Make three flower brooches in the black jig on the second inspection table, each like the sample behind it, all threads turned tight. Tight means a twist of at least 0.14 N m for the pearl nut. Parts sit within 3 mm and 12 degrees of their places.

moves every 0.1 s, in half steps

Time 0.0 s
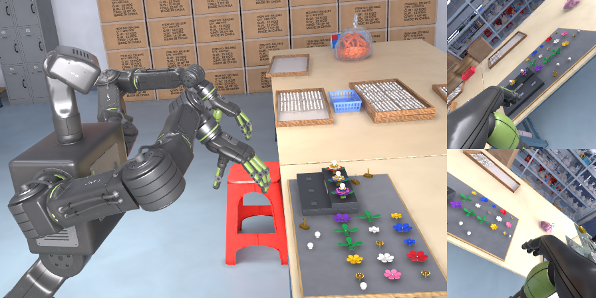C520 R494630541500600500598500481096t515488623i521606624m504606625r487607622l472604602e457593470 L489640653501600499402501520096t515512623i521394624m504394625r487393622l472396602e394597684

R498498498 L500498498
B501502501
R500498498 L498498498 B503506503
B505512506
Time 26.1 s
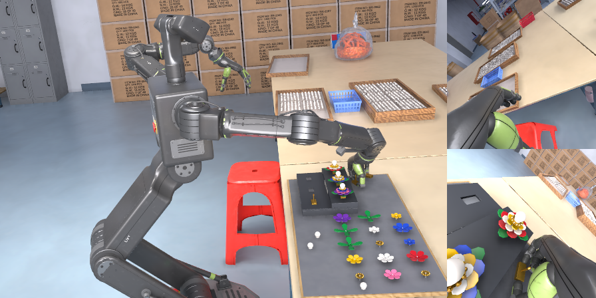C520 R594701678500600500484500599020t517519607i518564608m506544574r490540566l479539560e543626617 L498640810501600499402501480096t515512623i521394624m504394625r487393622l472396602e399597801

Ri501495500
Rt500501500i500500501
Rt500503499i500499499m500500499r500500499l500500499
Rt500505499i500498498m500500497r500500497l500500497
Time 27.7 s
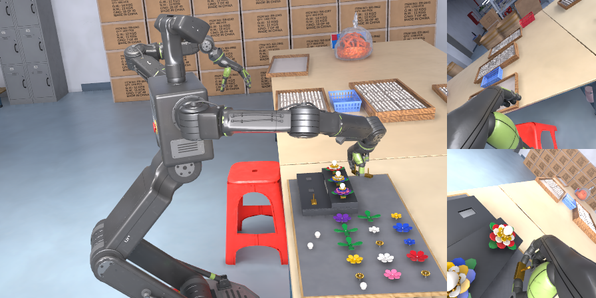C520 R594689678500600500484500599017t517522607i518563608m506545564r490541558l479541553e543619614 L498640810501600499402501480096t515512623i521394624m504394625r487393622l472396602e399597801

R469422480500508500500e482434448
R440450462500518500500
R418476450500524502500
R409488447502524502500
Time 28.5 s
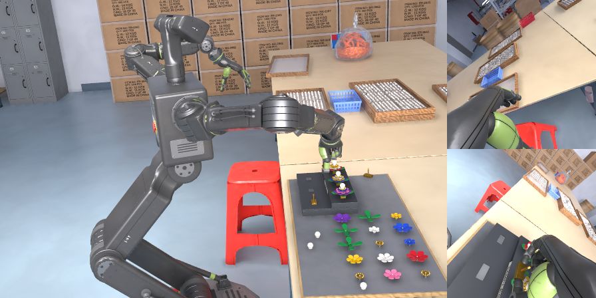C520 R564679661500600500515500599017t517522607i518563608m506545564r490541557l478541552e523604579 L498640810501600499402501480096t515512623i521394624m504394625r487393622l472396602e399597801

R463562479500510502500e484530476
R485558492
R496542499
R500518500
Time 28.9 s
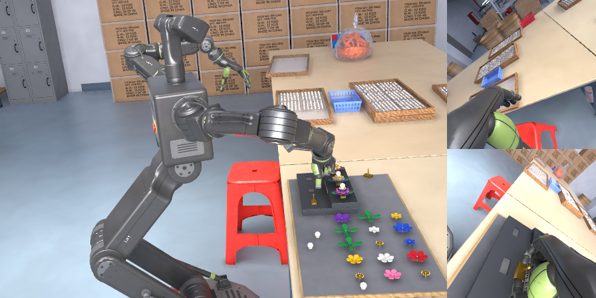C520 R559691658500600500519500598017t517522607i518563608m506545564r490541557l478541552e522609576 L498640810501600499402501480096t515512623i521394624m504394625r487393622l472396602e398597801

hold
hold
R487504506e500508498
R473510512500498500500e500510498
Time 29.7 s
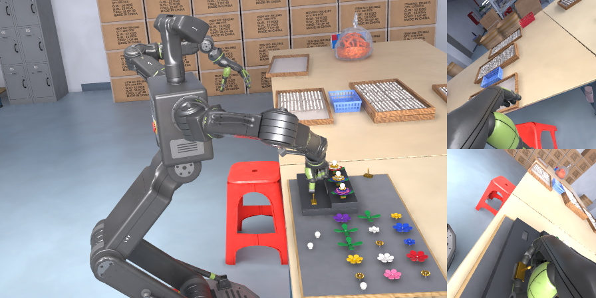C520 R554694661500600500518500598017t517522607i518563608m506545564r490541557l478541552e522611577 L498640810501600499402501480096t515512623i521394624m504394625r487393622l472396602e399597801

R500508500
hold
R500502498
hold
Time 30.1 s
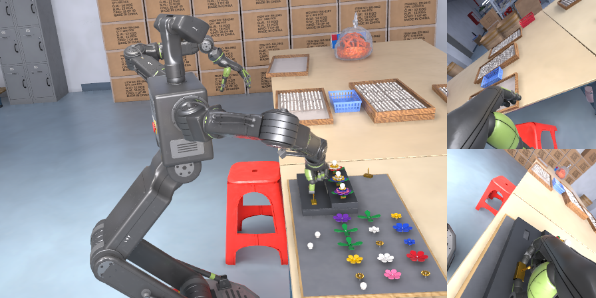C520 R554695661500600500518500598017t517522607i518563608m506545564r490541557l478541552e523612577 L498640810501600499402501480096t515512623i521394624m504394625r487393622l472396602e399597801

Rt498501499r500501500
hold
hold
R500504498
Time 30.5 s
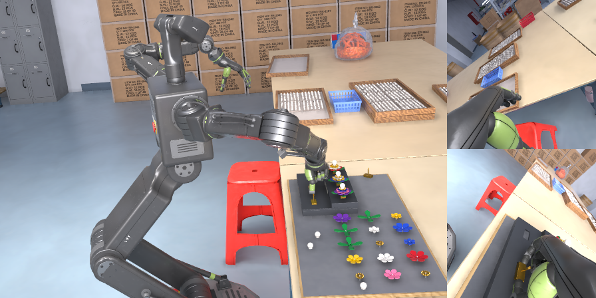C520 R554695661500600500518500598017t516521607i518563608m506545564r490542557l478541552e523612577 L498640810501600499402501480096t515512623i521394624m504394625r487393622l472396602e398597801

hold
R500504498
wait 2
R500502498498498500500
R502500500
hold
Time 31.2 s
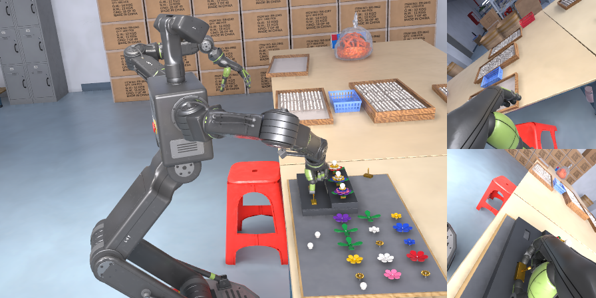C520 R554696661500600500517500598018t516521607i518563608m506545564r490542557l478541552e523612577 L498640810501600499402501480096t515512623i521394624m504394625r487393622l472396602e399597801

hold
hold
Rt500501500i501497499
Rt500499500i500499500
Rt500498500i500502500
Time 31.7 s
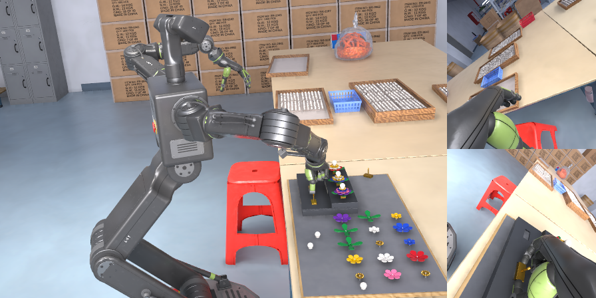C520 R554696661500600500517500598018t516520607i518563608m506545564r490542557l478541552e523612577 L498640810501600499402501480096t515512623i521394624m504394625r487393622l472396602e399597801

Rt499496500i499505500
R500500498t498493503i498514500m500499502r500500502l500500502
Rt499492504i498515500m500499505l501498503
Rt499493503i498513499m500499507r500497504l501498503
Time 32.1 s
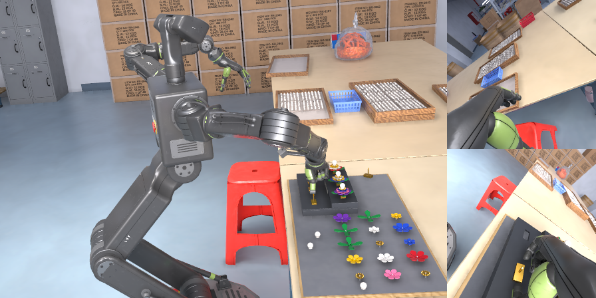C520 R554695661500600500517500598030t515515609i516577608m506544568r490542559l479540554e523611577 L498640810501600499402501480096t515512623i521394624m504394625r487393622l472396602e398597801

Rt500493503i500502500m500500506r500497504l500499502
Ri500498500m500500505r500498504l500500502
Ri500496501l500500502
Ri500498500r500500502
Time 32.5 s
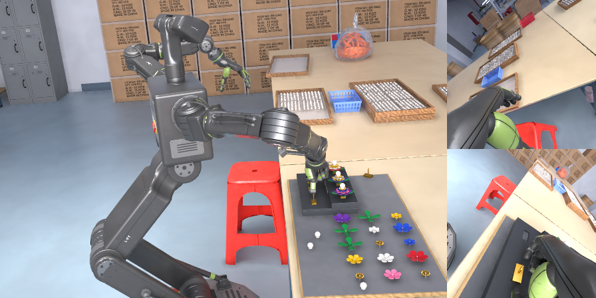C520 R554695661500600499517501598032t515513609i516576608m506543574r490539564l478539557e523611577 L498640810501600499402501480096t515512623i521394624m504394625r487393622l472396602e398597801

Rl500500502
Rr500501501
Rr500501501l500500502
Rt501496502r500501501
Rl501500501
Rr500500501
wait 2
R497504494
R497502494t502509497i500495500
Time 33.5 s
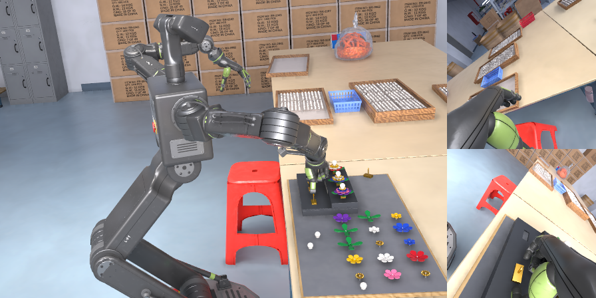C520 R554695661500600499517501598032t515513610i516576607m506543574r490540566l479539560e523611577 L498640810501600499402501480096t515512623i521394624m504394625r487393622l472396602e399597801

Rt502512496
Ri501495500
R500498500502500500500t500498500i500499500
Rt500497500i501497500m500500498r500500498l500500498
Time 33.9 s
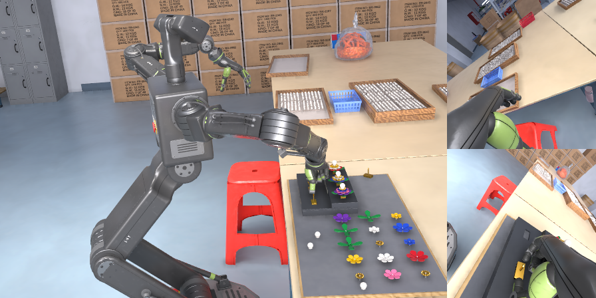C520 R554695661500600500517500598019t517522607i517570607m506543574r490540566l479539560e523611577 L498639810501600499402501480096t515512623i521394624m504394625r487393622l472396602e399597801

Rm500500497r500500497
Rt500501499i500497500m500500497r500500497l500500497
Rt500503499i499500500m500500502r500500502l500500502
Ri500499500r500500502l500500502
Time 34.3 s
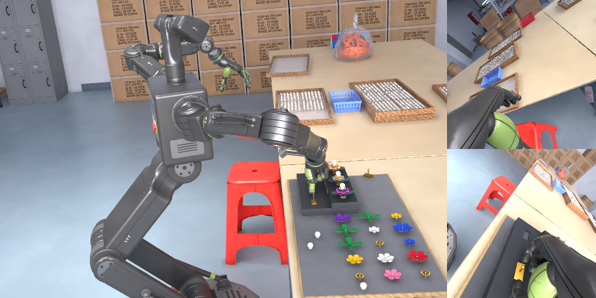C520 R554695661500600500517500598019t517521606i517568607m506543572r490540564l479539557e523611577 L498640810501600499402501480096t515512623i521394624m504394625r487393622l472396602e399597801

Rt500502500m500501500r500501500l501500500
R498500498i500500499m500500501r500500501l500500501
R496500499t501502500i500501500r500500501
R494498499t501502500e495510495
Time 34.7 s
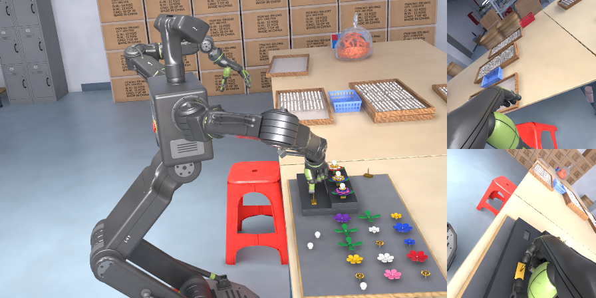C520 R553695661500600500517500598017t517523606i517568607m506543574r490540566l479539559e522611577 L498640810501600499402501480096t515512623i521394624m504394625r487393622l472396602e399597801

Rt501503500e495508495
hold
Rt500502500
hold
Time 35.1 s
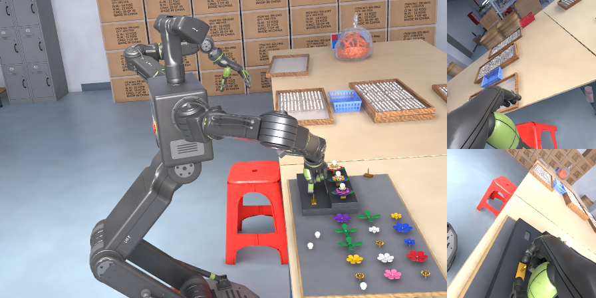C520 R553695660500600500517500598016t517524607i517568607m506543574r490540566l478539560e522612576 L498639810501600499402501480096t515512623i521394624m504394625r487393622l472396602e399597801

hold
R504500501t500496500i499506500
R506500501t498494501i499507500
Rt499493501i499506500
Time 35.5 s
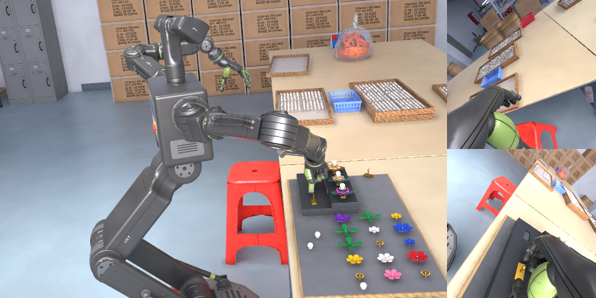C520 R554695661500600500517500598022t517521607i517573607m506543574r490540566l478539560e522612576 L498639810501600499402501480096t515512623i521394624m504394625r487393622l472396602e399597801

Rt499497499
R500498500
hold
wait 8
R502498498t501504500i501495500
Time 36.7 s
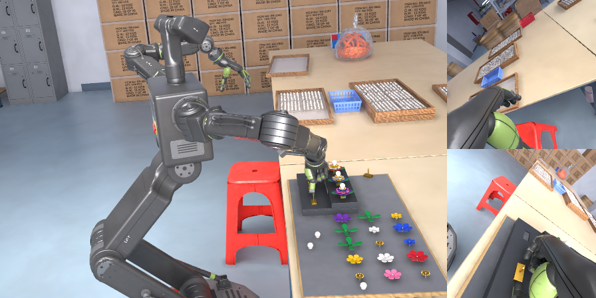C520 R554695661500600500517500598026t516518606i516575607m506543574r490540566l478539560e522612577 L498640810501600499402501480096t515512623i521394624m504394625r487393622l472396602e399597801

hold
Rt501504500i501495500
Ri500497500
Rt500502500
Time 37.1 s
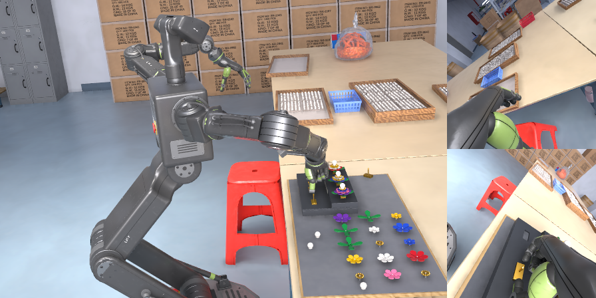C520 R554695661500600500517500598019t517522606i517570607m506543574r490540566l478539560e522612576 L498640810501600499402501480096t515512623i521394624m504394625r487393622l472396602e399597801

hold
Ri500498500m500500499r500500499l500500499
Rt500501500i500497500m500500497r500500497l500500498
Ri500499500m500501500r500500499l501500500
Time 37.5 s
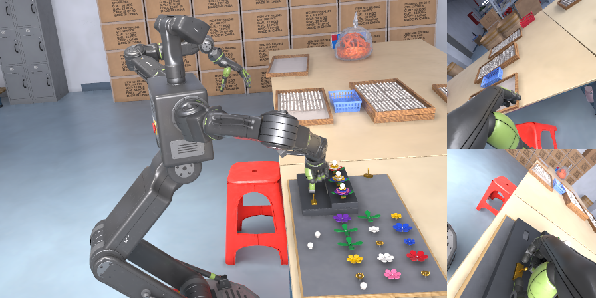C520 R554695661500600500517500598016t517524606i517567607m506543572r490540564l478539559e522612576 L498640810501600499402501480096t515512623i521394624m504394625r487393622l472396602e399597801

R496500499i500501500m500500501r500500501
R492500499i500502500
hold
hold
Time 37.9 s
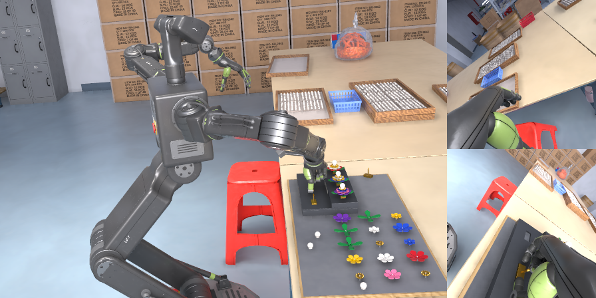C520 R553695661500600500517500599016t517525606i517569607m506543574r490540566l479539560e522612576 L498640810501600499402501480096t515512623i521394624m504394625r487393622l472396602e399597801

hold
R502498500t500493500i499507500
R504498499t499493500
R504500499
Rt500498500
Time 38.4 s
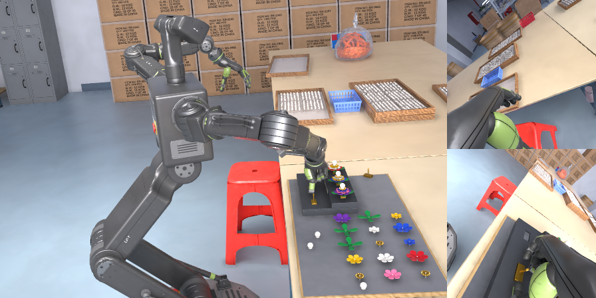C520 R553695661500600500517500598026t516518606i516576608m506543574r490540566l479539560e522612576 L498640810501600499402501480096t515512623i521394624m504394625r487393622l472396602e399597801

hold
hold
R500486500
R500472500
R500462498
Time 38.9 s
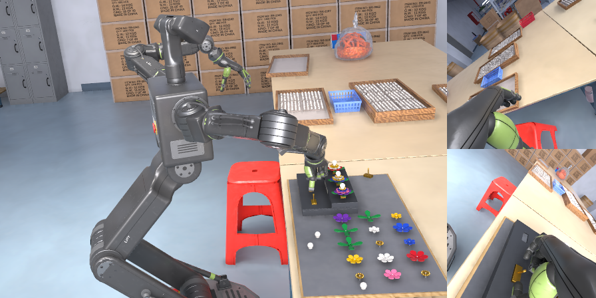C520 R553692661500600500517500598027t516518606i516576608m506543574r490540566l479539560e521611576 L498640810501600499402501480096t515512623i521394624m504394625r487393622l472396602e399597801

R502458498
R504454501500490500500
R509454505500480500500
R513462506500472500500
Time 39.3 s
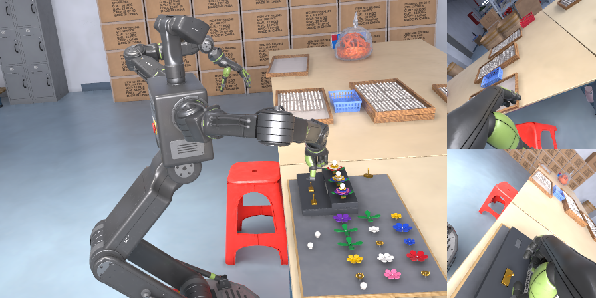C520 R554682661500600500510500599027t516518606i516576608m506543574r490540566l479539560e520609575 L498639810501600499402501480096t515512623i521394624m504394625r487393622l472396602e399597801

R517472506500464500500
R517484508500462502500
R517492508500462502500
R517496508500462500500
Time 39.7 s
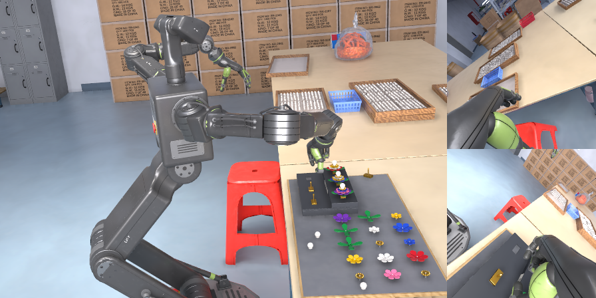C520 R558678663500600500482500598027t516518606i516576608m506543574r490540566l479539560e525611580 L498640810501600499402501480096t515512623i521394624m504394625r487393622l472396602e399597801

R517498508500462500500
R515498506500462500500
R515498506500462500500
R517498508500462500500
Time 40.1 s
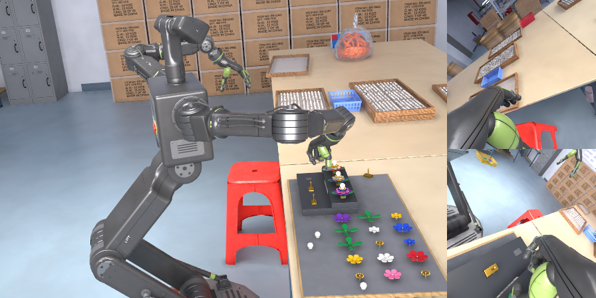C520 R561678665500600500455500589027t516518606i516576608m506543574r490540566l479539560e531613587 L498640810501600499402501480096t515512623i521394624m504394625r487393622l472396602e399597801

R517498508500462500500
R515498506500462500500
R515496506500464500500
R517496506500464500500
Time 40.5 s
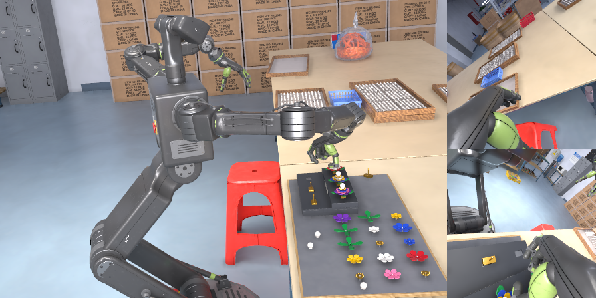C520 R565678667500600501431499572027t516518606i516576608m506543574r490540566l479539560e537615597 L498640810501600499402501480096t515512623i521394624m504394625r487393622l472396602e399597801

R517498506500462500500
R515498508500462498500e520496552
R515498508498462498500
R517496506498462500500
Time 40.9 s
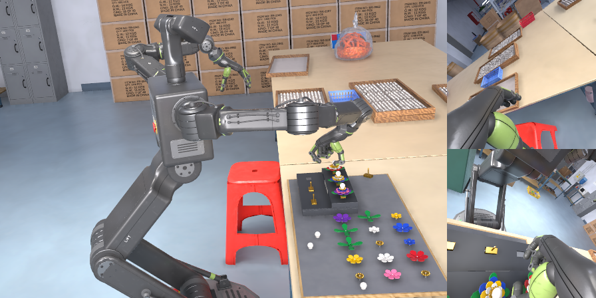C520 R569677669500600500413500550027t516518606i516576608m506543574r490540566l479539560e541615608 L498640810501600499402501480096t515512623i521394624m504394625r487393622l472396602e399597801

R515498506500462500500
R515496506500464500500
R515496506500462500500
R515498506500462500500
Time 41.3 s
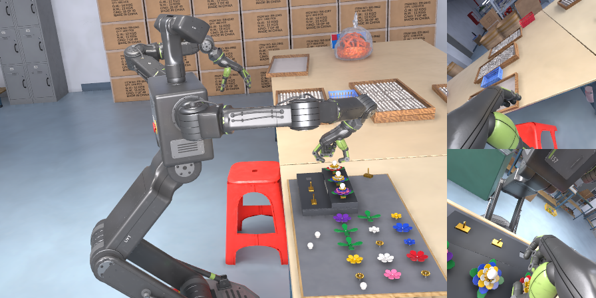C520 R572677671499600501403499523027t516518606i516576608m506543574r490540566l479539560e544616620 L498640810501600499402501480096t515512623i521394624m504394625r487393622l472396602e399597801

R515498508500462498500
R515498506500464498500
R515498506498464500500
R515498506498462500500
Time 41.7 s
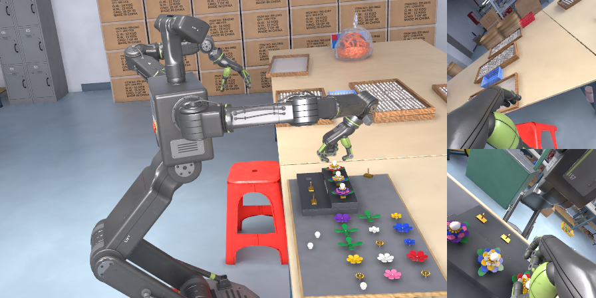C520 R576677672499600500400499494027t516518606i516576608m506543574r490540566l479539560e545617632 L498640810501600499402501480096t515512623i521394624m504394625r487393622l472396602e399597801

R515498506500462498500
R515498506500462498500
R515498506500462500500
R515500506500462500500e490492558 Le500500500
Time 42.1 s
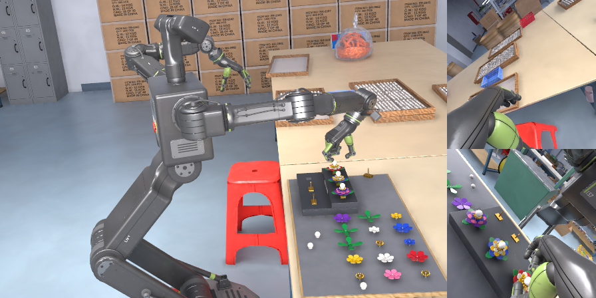C520 R580677674499600501406500466027t516518606i516576608m506543574r490540566l479539560e544618644 L498640810501600499402501480096t515512623i521394624m504394625r487393622l472396602e399597801

R515498508500462498500e490486556
R517496508500462498500e486492553
R515496506500462500500e486500544
R515498506500462500500e486502539
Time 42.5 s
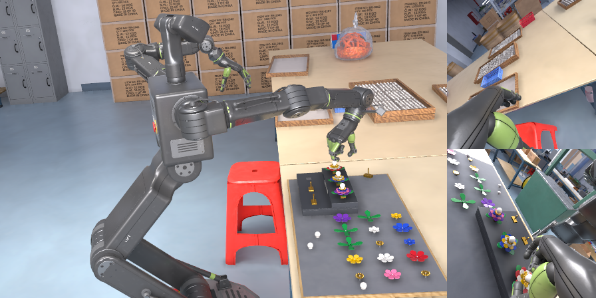C520 R583677676500600500420500440027t516518606i516576608m506543574r490540566l479539560e541616655 L498640810501600499402501480096t515512623i521394624m504394625r487393622l472396602e398597801

R515498506500462498500e492504529
R515498506500462498500e493508521 Le500498500
R515498506500462500500e496508513
R515496506500462500500e496504511 Le500492500
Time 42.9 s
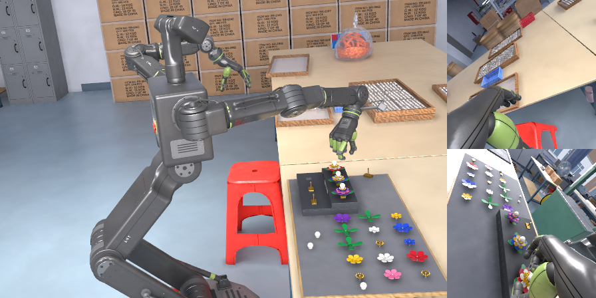C520 R587677678500600500440500420027t516518606i516576608m506543574r490540566l479539560e540617659 L498639810501600499402501480096t515512623i521394624m504394625r487393622l472396602e399597801

R515502506500462500500e499504504
R515500508500462498500e500500498 Le500506502
R515500506500464498500e503500491
R515500506500462500500e504502489
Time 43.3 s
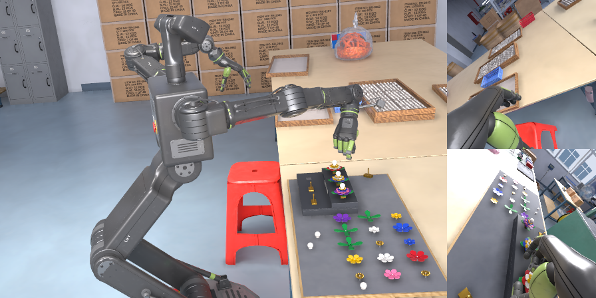C520 R591677680500600500466500406027t516518606i516576608m506543574r490540566l479539560e540618659 L498640810501600499402501480096t515512623i521394624m504394625r487393622l472396602e399597801

R513504506500464500500e506506489
R509500503500478500500
hold
hold
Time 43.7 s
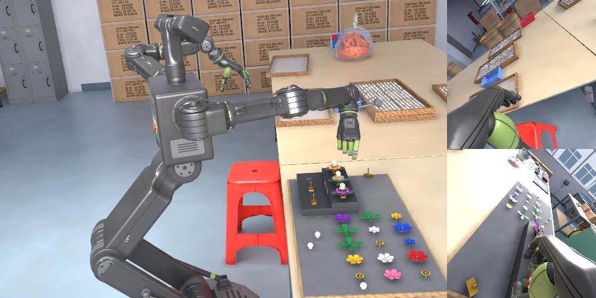C520 R593678681499600500482500402027t516518606i516576608m506543574r490540566l479539560e540618657 L498640810501600499402501480096t515512623i521394624m504394625r487393622l472396602e399597801

R498498498
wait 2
R504500501500484500500
R513502504500468500500e506504483
R515500506502462500500e507506479 Le500504502
